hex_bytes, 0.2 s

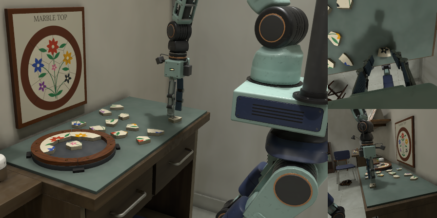R 55 404 1270, -1 100 0, 41 0 91, 64. Base. Camera 468, 1 31 95, 100 -4 0

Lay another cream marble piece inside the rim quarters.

7E78298078097FF83889D800800800
